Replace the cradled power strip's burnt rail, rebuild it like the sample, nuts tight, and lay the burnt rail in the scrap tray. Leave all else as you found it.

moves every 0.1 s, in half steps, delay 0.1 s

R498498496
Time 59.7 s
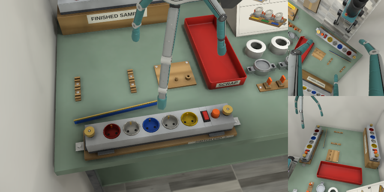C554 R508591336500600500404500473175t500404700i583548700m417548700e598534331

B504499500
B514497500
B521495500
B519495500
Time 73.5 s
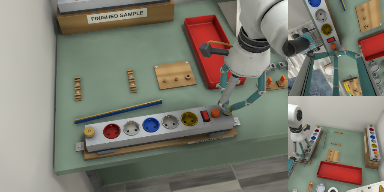C554 R545637343500600500573500568010t500489699i510505700m490506700e634551331

R500498496
hold
hold
R498498498
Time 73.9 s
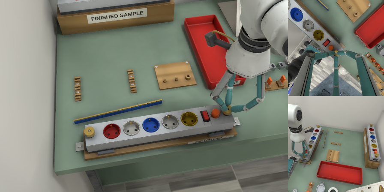C554 R545637343500600500591500542010t500489699i510505700m490506700e634549330

hold
R498502498
R498508498
R498512498500476500500
R498508498500432500500
R500508498500392500500m501500500e506522504
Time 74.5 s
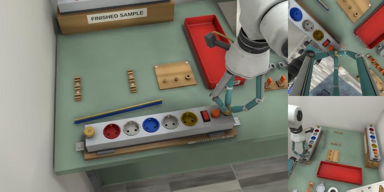C554 R545637343500600500590500544010t500489699i510505700m490506700e634549331

R500506498500370500500i500499500e510520501
R498506496500362500500m502501500
R498506496500358500500
R500506496500358498500e508524504
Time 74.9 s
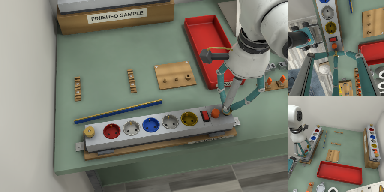C554 R545638343500600501542500591009t500489699i508506699m490504699e635552331

R500506496498358498500m501502501
R500506496498358498500t500501500i502499501e508518502
R500506496498358498500
R500506496500358500500m501503501
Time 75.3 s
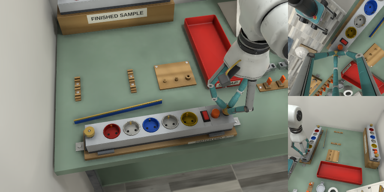C554 R545638343500600501462500593008t500489699i508506699m491504699e635555332

R500506496500356500500e504518502
R500506496500356498500
R500506498500358498500i502499502m501504502
R498506498500358498500m500504502e502516502
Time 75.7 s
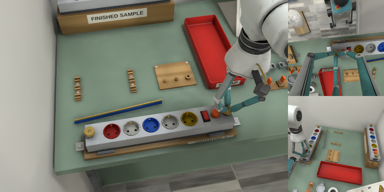C554 R545638343500600501403499525008t500489700i509506699m491504699e636557332

R500506498498358498500
R500506496500358498500
R500506496500358498500m499505501e506518502
R500506496500358498500i501499501
